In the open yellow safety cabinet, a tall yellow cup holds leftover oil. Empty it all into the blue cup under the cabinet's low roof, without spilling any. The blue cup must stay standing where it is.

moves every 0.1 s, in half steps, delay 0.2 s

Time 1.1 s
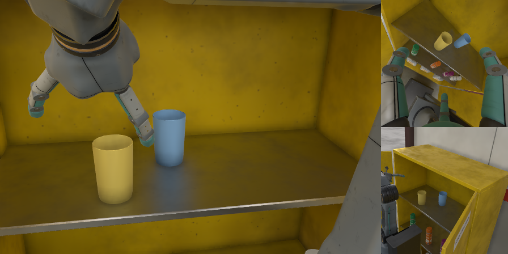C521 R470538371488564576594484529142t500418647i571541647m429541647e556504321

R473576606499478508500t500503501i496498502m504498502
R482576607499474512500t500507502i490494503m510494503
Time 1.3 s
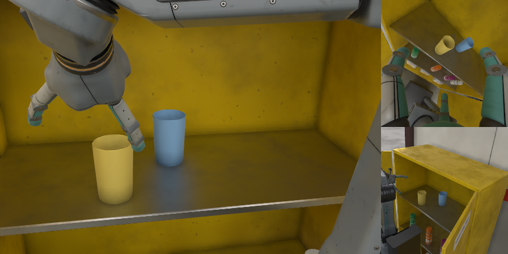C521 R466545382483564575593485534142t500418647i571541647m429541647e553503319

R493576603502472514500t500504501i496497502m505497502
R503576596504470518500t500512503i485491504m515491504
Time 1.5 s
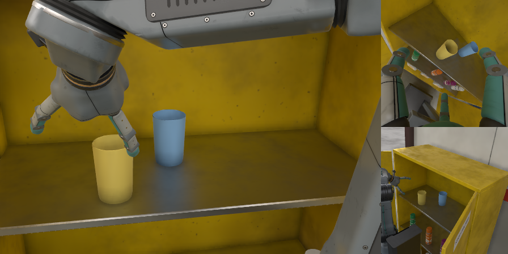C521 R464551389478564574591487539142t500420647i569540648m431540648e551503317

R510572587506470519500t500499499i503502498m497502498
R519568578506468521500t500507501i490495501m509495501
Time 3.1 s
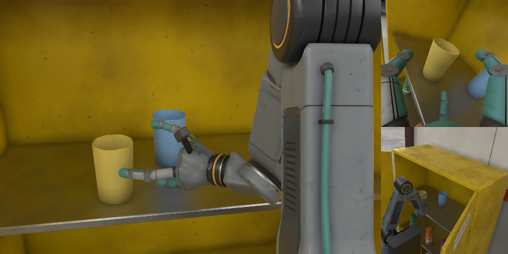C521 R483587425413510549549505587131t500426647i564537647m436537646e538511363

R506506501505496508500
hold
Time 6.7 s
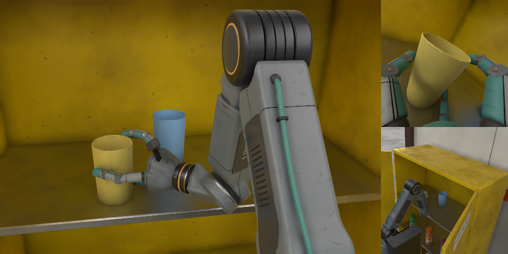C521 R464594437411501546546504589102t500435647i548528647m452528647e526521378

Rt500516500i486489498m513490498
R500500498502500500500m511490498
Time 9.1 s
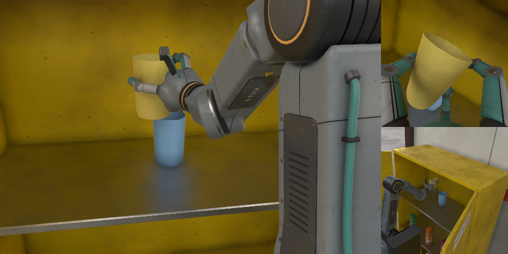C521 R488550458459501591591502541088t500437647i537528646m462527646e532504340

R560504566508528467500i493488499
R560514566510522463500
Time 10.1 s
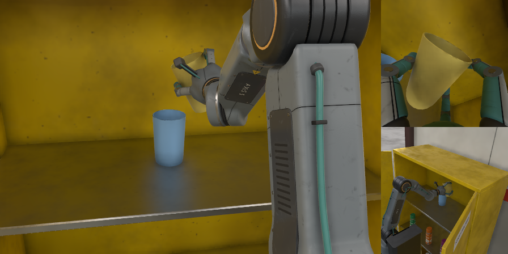C521 R510555481483502599589457516088t500436647i537528646m462526646e532509357

hold
hold
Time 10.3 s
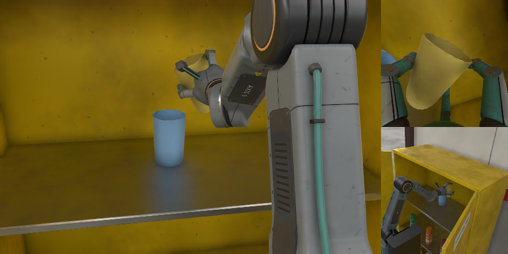C521 R511556482483502599588454516088t500436647i537528646m462526646e532509358

hold
R500500500500500496500
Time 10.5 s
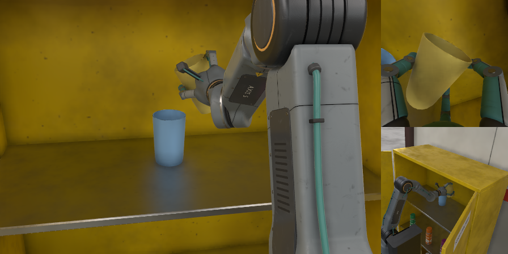C521 R511556483483502599587454516088t500436646i538527646m463526646e532509358

R500502500501500490500
R500508500504500481500
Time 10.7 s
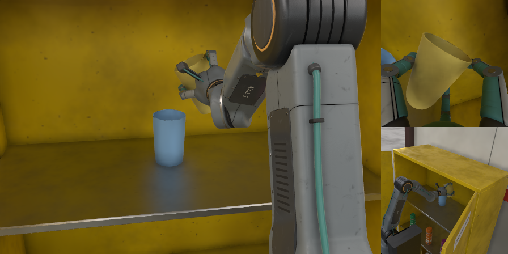C521 R511556483483502599587454515088t500436646i538527646m463526646e532509358

R500512500507500473500
R500516500508498465500
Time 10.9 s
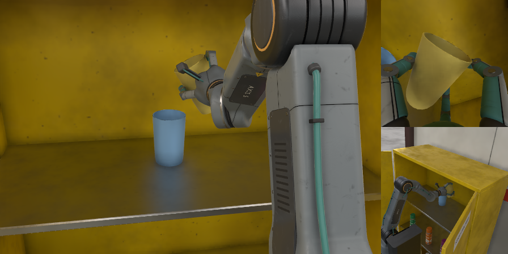C521 R511557483483502599586451515088t500436646i538527646m463526646e532509358

R500518500510498459500
R498516498509498457500
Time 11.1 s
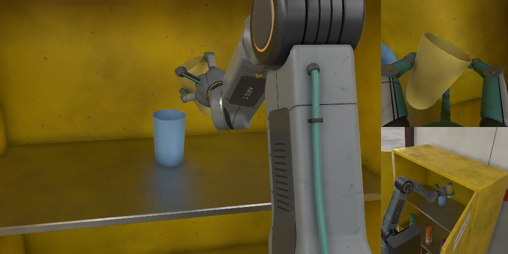C521 R511558483483501599580441514088t500436646i538527646m463526646e532510359

R496514498508500459500
R494508499508500463500
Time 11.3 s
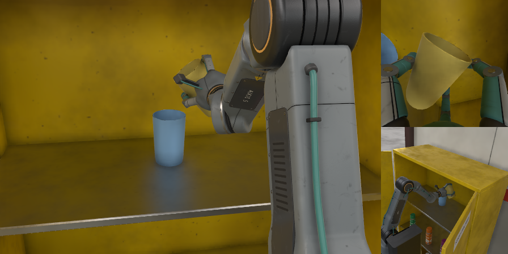C521 R511560483483501599573433513088t500436646i538527646m463526646e532510361

R494504497506500465500
R492502497504500467500i495487498
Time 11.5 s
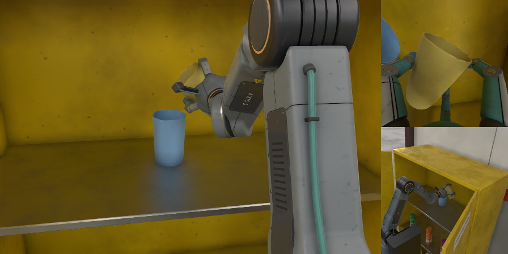C521 R511561483483500599565425511088t500436646i538527646m463526646e531511361

R492500497505500471500
R492500497505500473500t500522499i487488497m512489497
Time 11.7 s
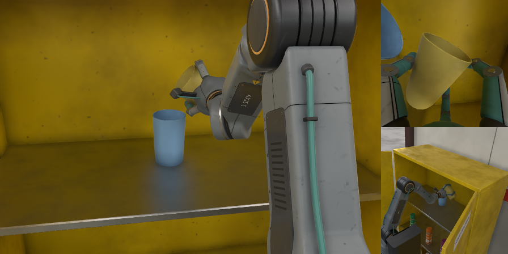C521 R511562483483500599557418510088t500436646i538527646m463526646e531511362

R492500497505500475500
R492500497505500475500
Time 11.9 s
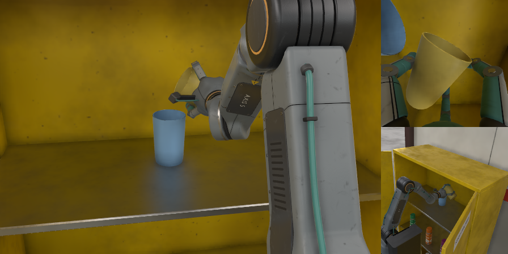C521 R510562483483500599549414509088t500436646i538526646m463526646e531511362

R490498497503500475500
R490498497503500475500
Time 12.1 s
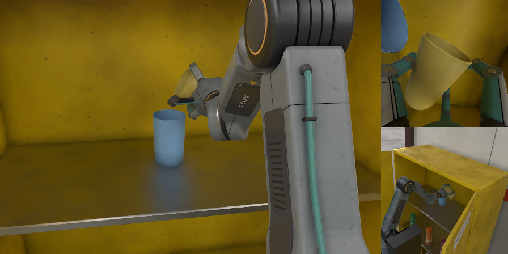C521 R510562483483500599543410507086t500437646i536528646m465525646e530511362

R490498497503500475500
R489500495505500475500
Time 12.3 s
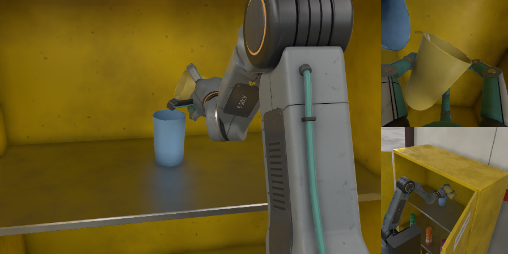C521 R509562483483500599536407506085t500437646i535528646m465525646e530511362

R489500495505500475500
R489498495505500473500
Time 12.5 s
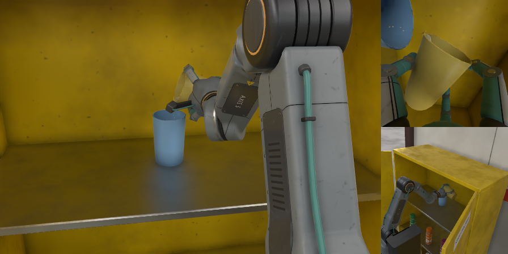C521 R508562483483500599529405505085t500437646i535528646m465525646e530511362

R488496497503500473500
R488494497503500475500
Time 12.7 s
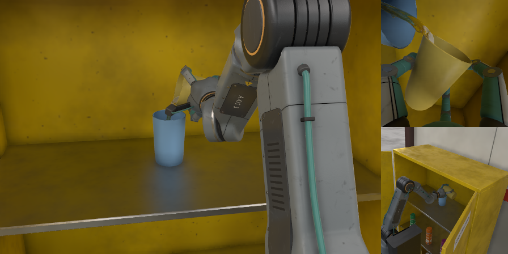C521 R507562482483500599522403504085t500437646i535528646m465525646e529511362

R488494497505500475500
R485492496505500475500
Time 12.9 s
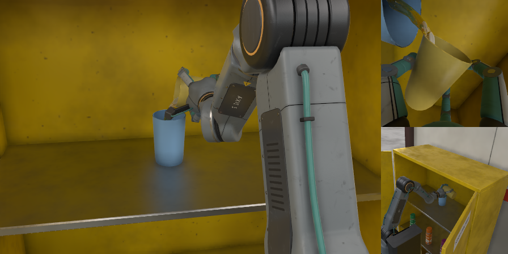C521 R506562482483500599514401503085t500437646i535528646m465525646e529511362

R485490496505500475500
R485488496503500475500
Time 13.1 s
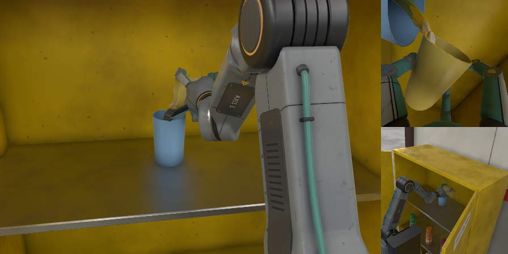C521 R505562482483500599507400501085t500437646i535528646m465526646e529511361

R485488496505500473500
R481488496505500471500
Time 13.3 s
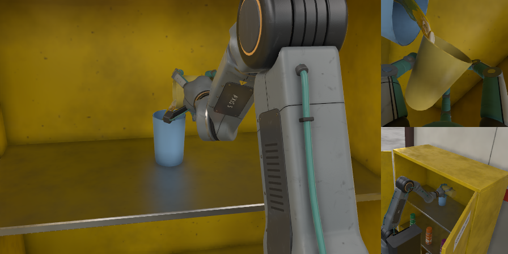C521 R504561482483500599499400500085t500437646i535528646m465526646e528511361

R477486494506500467500
R473486493506500463500
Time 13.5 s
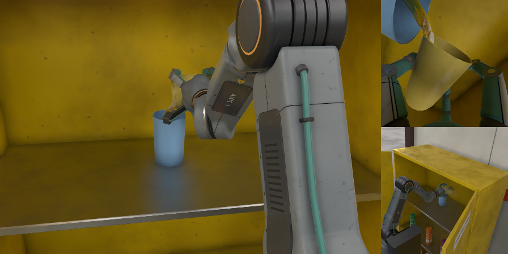C521 R503560481483500599491400498085t500437646i535528646m465526646e528510360

R471486493508500459500
R467488494507500457500
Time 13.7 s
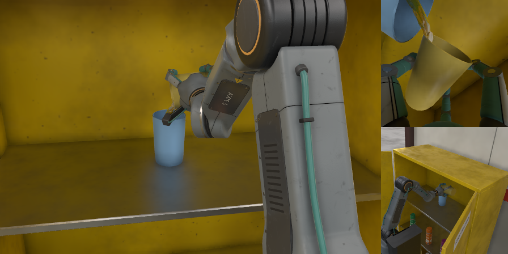C521 R501559481483500599482402497085t500437646i535528646m465526646e527510360

R465490494507500457500
R467492494508500459500
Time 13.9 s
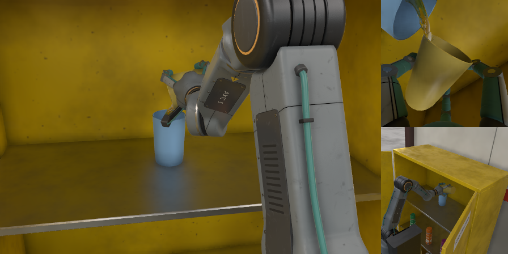C521 R498558481483500599466406494085t500437646i535528646m465526646e526510359

R471494493506500463500
R479496494505500471500
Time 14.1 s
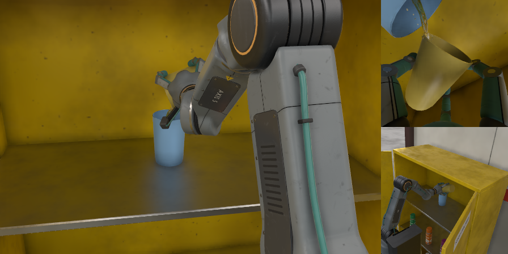C521 R495558480483500599458410492085t500437646i535528646m465526646e525510359

R485498496504500481500
R492498497501500490500
